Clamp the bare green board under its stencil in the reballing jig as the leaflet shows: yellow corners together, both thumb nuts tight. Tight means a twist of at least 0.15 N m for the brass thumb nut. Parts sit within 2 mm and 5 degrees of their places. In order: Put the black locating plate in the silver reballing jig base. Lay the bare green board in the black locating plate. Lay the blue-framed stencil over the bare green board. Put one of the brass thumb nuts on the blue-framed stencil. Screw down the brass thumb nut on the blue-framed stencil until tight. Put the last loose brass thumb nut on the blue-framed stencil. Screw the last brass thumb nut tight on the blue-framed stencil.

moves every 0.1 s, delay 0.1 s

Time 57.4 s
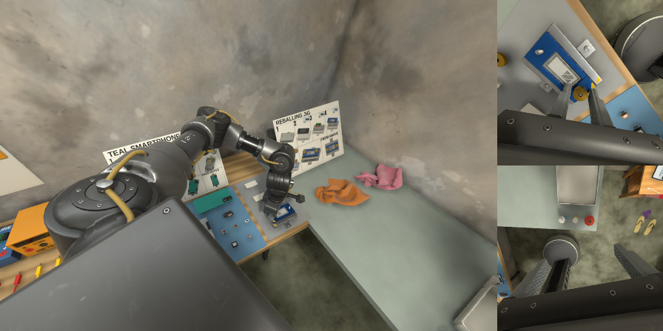C545 R637571234500600500569500428110e608485178 L521672355500600500465500406030e469578373 E546544

L499500499499434500500e500497501
L500500500500435500500
L500500500500440500500
L500500500500460500500
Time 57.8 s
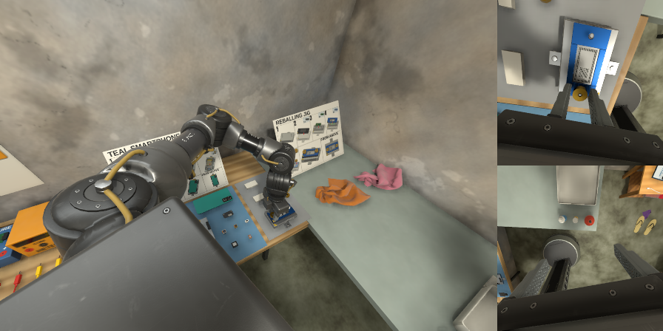C545 R637571234500600500569500428110e608485178 L522671355500600500551500414030e469578373 E546544

hold
L499500500500497500500
hold
hold
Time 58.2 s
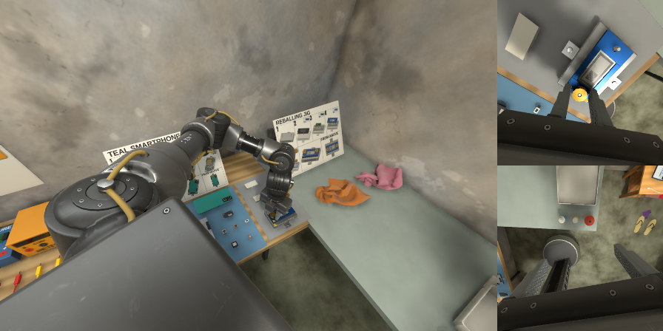C545 R637571234500600500569500428110e608485178 L521671355500600500578500437030e469579373 E546544

L500500500500508500486
L500500500500519500500e503494501
L500500500500537500500
L500500500500553500500
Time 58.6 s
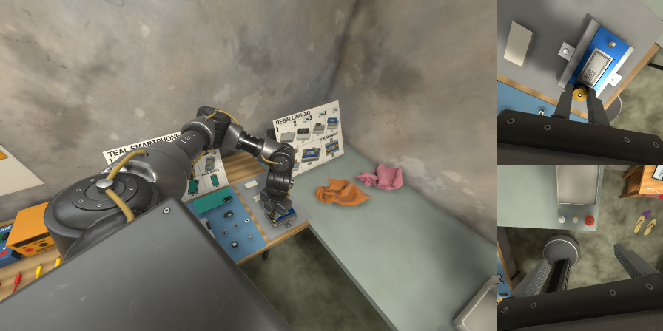C545 R637571234500600500569500428110e608485178 L522672355500600500566500425024e469579373 E546544

L500500500500562500500
L500500500500565500492e505492501
L500500500500566500500
L500500500500565500500
